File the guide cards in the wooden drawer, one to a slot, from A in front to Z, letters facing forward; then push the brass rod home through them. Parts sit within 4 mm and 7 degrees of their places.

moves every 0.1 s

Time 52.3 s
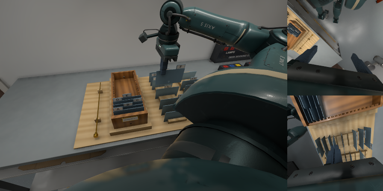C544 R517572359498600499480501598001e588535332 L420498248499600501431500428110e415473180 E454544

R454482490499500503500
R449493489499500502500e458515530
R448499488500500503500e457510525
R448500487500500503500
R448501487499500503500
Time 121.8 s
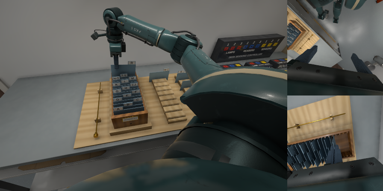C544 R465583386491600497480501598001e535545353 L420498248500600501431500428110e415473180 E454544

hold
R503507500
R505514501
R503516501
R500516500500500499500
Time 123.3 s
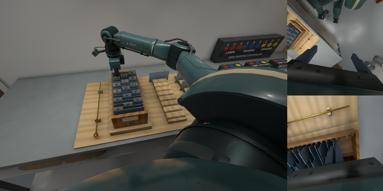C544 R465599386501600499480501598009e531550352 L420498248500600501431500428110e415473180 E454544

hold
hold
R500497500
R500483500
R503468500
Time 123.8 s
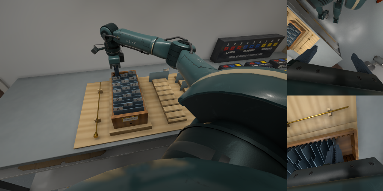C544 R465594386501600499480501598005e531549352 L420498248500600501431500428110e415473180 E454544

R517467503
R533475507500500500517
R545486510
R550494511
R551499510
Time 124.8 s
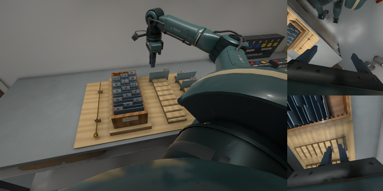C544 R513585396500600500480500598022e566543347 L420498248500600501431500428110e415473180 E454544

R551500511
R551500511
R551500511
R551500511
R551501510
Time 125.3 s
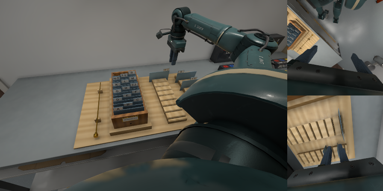C544 R541585402500600499480501598022e580540339 L420498248500600501431500428110e415473180 E454544

R551503510
R548510510501501499500
R544517510
R530522506
R515522503
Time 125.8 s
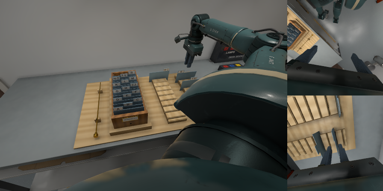C544 R562593406500600500481500598022e586538334 L420498248500600501431500428110e415473180 E454544

R505514501
hold
R500500500
hold
R500502500
R499512501499500500500
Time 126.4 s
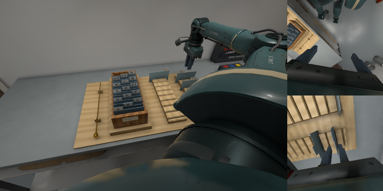C544 R563595406500600500481500598022e586538334 L420498248500600501431500428110e415473180 E454544

R499522502
R499527502
R499526501500500500478
R500517500
R500506500
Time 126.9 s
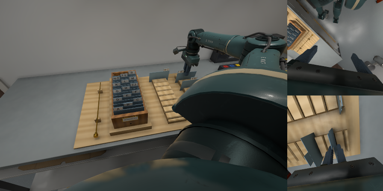C544 R563607407500600499481501598009e584540336 L420498248500600501431500428110e415473180 E454544

R500501500
hold
hold
R500497500
R500482500
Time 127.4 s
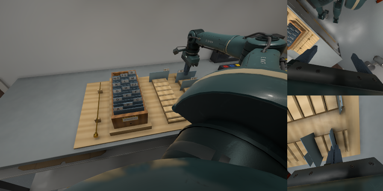C544 R563606407500600499481501598001e584540336 L420498248500600501431500428110e415473180 E454544

R500463500
R500450500
R499446500
R495447499
R489449498
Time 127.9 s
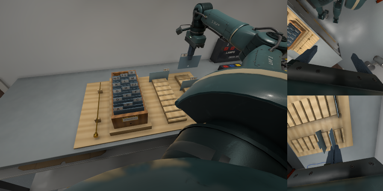C544 R561579407500600499481501598001e584538336 L420498248500600501431500428110e415473180 E454544

R475458496
R460470493499500501500
R449484492e483499512 Le500500501
R445494492499500502500
R444499491499500503500
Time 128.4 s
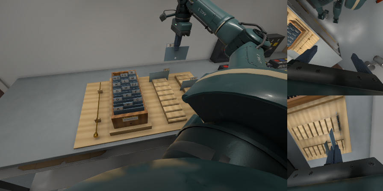C544 R537568403498600498481501598001e576538342 L420498248500600500431500428110e415473180 E454544

R445501490
R445501490500499502500
R444501491500499503500
R445500491499500503500
R445500491499500503500
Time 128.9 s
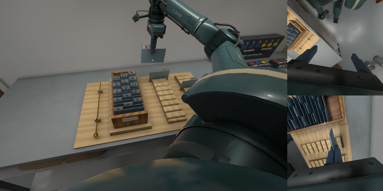C544 R507568398494600498480501598001e562539348 L420498248499600501431500428110e415473180 E454544

R445500491
R445500491500500502500
R445501491500500502500
R446504491500500502500
R455517493
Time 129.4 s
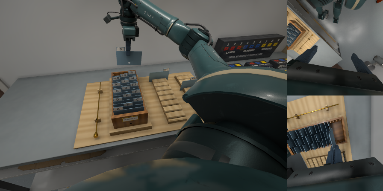C544 R478569393491600498480501598001e542540353 L420498248499600501431500428110e415473180 E454544

R468531495500500501500
R483535497
R495529499
R501516500
hold
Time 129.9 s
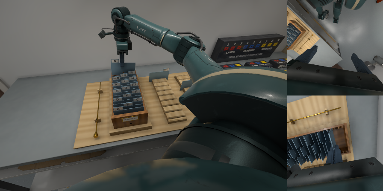C544 R471583392491600497480501598001e538546353 L420498248500600501431500428110e415473180 E454544

hold
hold
R502508500
R504516501
R503518501
R500516500500500499500
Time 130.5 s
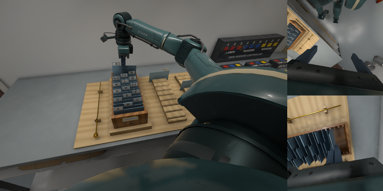C544 R472588392490599497480501598001e540548353 L420498248500600501431500428110e415473180 E454544

R498519499501500496500
R497523499501500493500
R497522499501500493500
R498517499501500495500
R499509499500500497500
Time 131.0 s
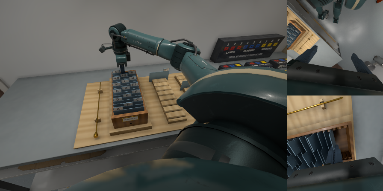C544 R471598391500600499480501598001e535551352 L420498248500600501431500428110e415473180 E454544

R499502500500500499500
hold
hold
R500500500500500500510
R500500500500500500507
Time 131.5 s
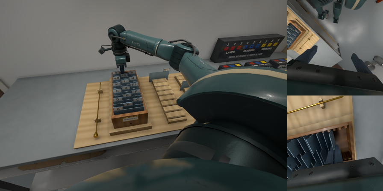C544 R471599391501600499480501598005e534551352 L420498248500600501431500428110e415473180 E454544

hold
hold
R500497500
R500482500
R503466500
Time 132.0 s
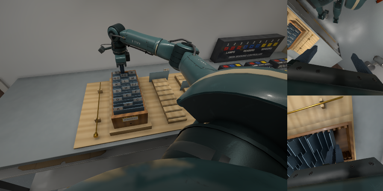C544 R471596391501600499480501598006e534550352 L420498248500600501431500428110e415473180 E454544

R520466499
R540476498500500500516
R552488498
R555496498
R555499498
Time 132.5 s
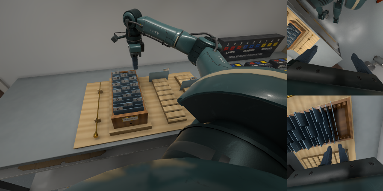C544 R491585390500600500480500598022e553546351 L420498248500600501431500428110e415473180 E454544

R555500498
R555500498500500500500
R555500498
R555500498
R556500498
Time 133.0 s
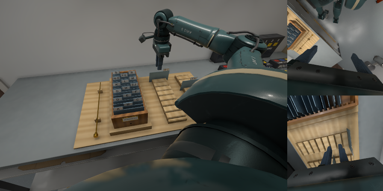C544 R522585389500600500480500598022e578541340 L420498248500600501431500428110e415473180 E454544

R555499498
R555499498
R555501498
R555503498501500500500e525488473
R554509498
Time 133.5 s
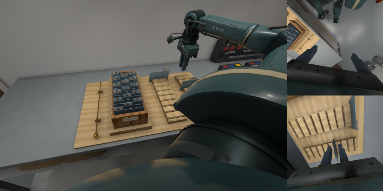C544 R552586388500600500480500598022e594533326 L420498248500600501431500428110e415473180 E454544

R548517498
R534523499
R517523500
R506515500500500499500
hold
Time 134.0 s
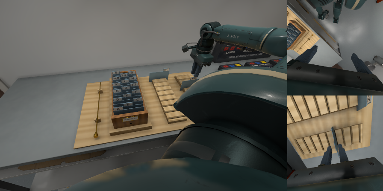C544 R567595388500600500481500598022e599530320 L420498248500600501431500428110e415473180 E454544

hold
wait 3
R499500500
hold
hold
hold
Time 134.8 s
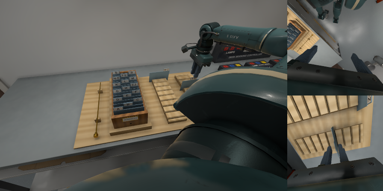C544 R567596388500600500481500598022e599530320 L420498248500600501431500428110e415473180 E454544

R499512502499500500500
R499523503
R499527502
R500524501500500500478
R500516500
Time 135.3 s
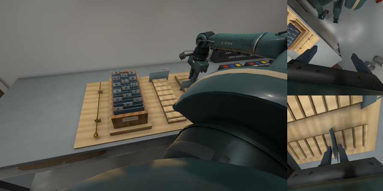C544 R566606389500600499481501598020e597532323 L420498248500600501431500428110e415473180 E454544

R500507500
hold
hold
hold
R500497500
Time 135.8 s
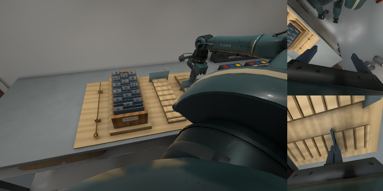C544 R566608389500600499481501598001e596532323 L420498248500600501431500428110e415473180 E454544

R500483500
R500466500
R500454499
R499450499e503501496
R498449500
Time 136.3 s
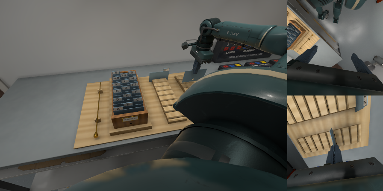C544 R566589388500600499480501598001e598530320 L420498248500600501431500428110e415473180 E454544

R493450501
R480457502
R466466503
R456480504499501501500
R450492504
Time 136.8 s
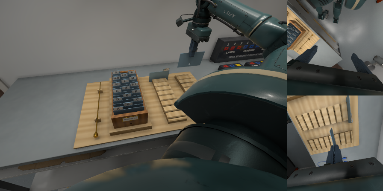C544 R553568389499600499481501598001e592534328 L420497248499600501431500428110e415473180 E454544

R447498504499500502500
R447500504
R447501505500500503500
R447501505500500503500e469508522
R447501504500500502500
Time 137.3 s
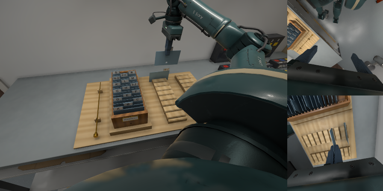C544 R524568392496600498481501598001e575540342 L420498248499600501431500428110e415473180 E454544

R447500504500500502500
R447501504500500502500
R448501504500500502500
R448501504499500502500e461496512
R448500504499500502500
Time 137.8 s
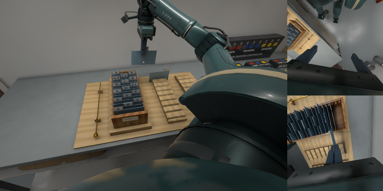C544 R496568394493600497481502598001e553542351 L420498248499600501431500428110e415473180 E454544

R447500504500500502500
R449506504500499502500
R460519504
R473532502501500501500
R487534501
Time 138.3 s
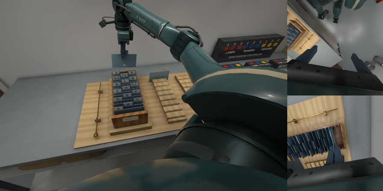C544 R472575396491600497480501598001e534543353 L420498248500600501431500428110e416473180 E454544

R497528501
R500516500
hold
hold
hold
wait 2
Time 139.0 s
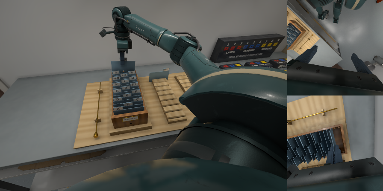C544 R471583396490599497480501598001e535546353 L420498248500600501431500428110e415473180 E454544

R501500500
hold
hold
hold
R502507501
R504515501
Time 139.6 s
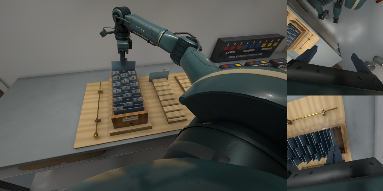C544 R472584396490599497480501598001e536547353 L420498248500600501431500428110e415473180 E454544

R503517500
R500517500499500499500
R498521500500501496500
R497524499501500493500
R497522499501500493500
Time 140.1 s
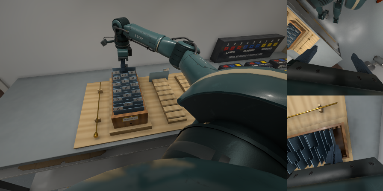C544 R471594396495600498480501598001e534550352 L420498248500600501431500428110e415473180 E454544

R498518499501500495500
R499509499500500497500
R499502499500500499500
hold
hold
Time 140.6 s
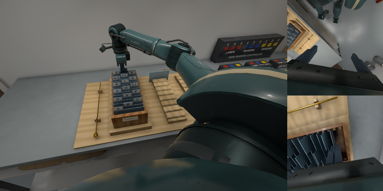C544 R470599396500600499481501598001e531551352 L420498248500600501431500428110e415473180 E454544

R500500500499500500510
R500500500499500500507
R500500500
hold
hold
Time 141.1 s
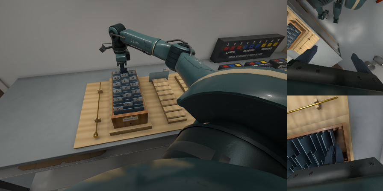C544 R470599395500600498481502598006e531551352 L420498248500600501431500428110e415473180 E454544

hold
R500491500
R500474500
R509466502501500500516
R527470506
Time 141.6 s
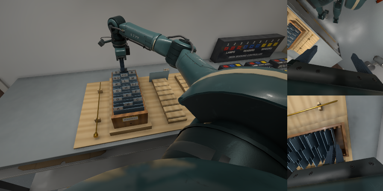C544 R472590396500600499481501598007e532548353 L420498248500600501431500428110e416473180 E454544

R542481510
R548491513
R551499513500500500500
R551502512
R550506512
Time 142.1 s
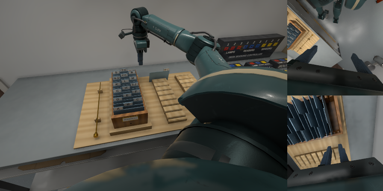C544 R497585402500600499481501598022e551545351 L420498248500600501431500428110e415473180 E454544

R549512512501500500500
R540519510
R524523506
R511520503
hold
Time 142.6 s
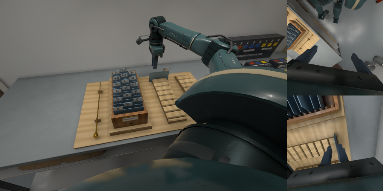C544 R515595406500600500481500598022e562547348 L420498248500600501431500428110e415473180 E454544

R501502500
hold
hold
R499512502
R500523503499500499500
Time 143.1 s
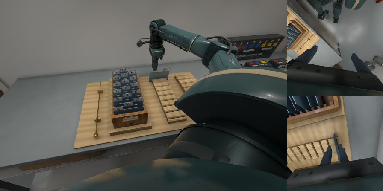C544 R515599407500600500481500598022e562547348 L420498248500600501431500428110e415473180 E454544

R500527502
R500524500500500500478
R499516500
R500507500
hold
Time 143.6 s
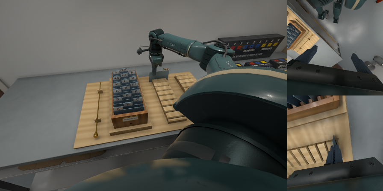C544 R515607407500600499481501598001e561550348 L420498248500600501431500428110e415473180 E454544

hold
hold
R500497500
R500482500
R500465500
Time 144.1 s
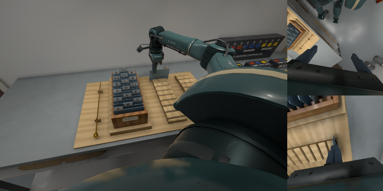C544 R515602407500600500481500598001e561549348 L420498248500600500431500428110e415473180 E454544

R500454500
R499449500
R496448499
R492450498499500501500
R479458497499500502500
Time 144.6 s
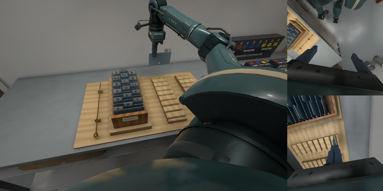C544 R512575407499600499481501598001e558542350 L420498248500600501431500428110e415473180 E454544

R465467495499500502500
R454481492499500502500
R449492491499500503500
R447498491499500503500
R446500492500500503500
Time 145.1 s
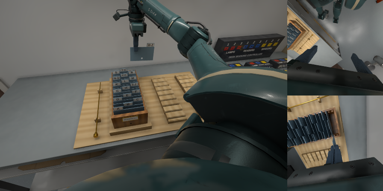C544 R486568402494600497481501598001e541539353 L420498248499600501431500428110e415473180 E454544

R447501492500500503500
R449505491499500503500
R457517493
R468529495500500501500
R483533498
